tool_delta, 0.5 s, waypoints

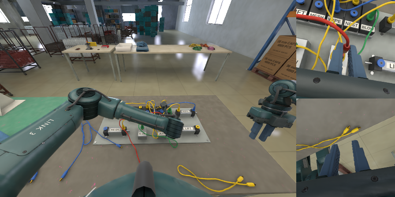R 461 386 221, -10 94 -33, 96 0 -28, 24. L 87 447 353, -1 71 71, 100 0 1, 11. Base. Head -2 39. Camera 585, 0 63 78, 100 0 0

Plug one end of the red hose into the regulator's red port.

R500500500 L473496529500500500489 B500500500 E500500
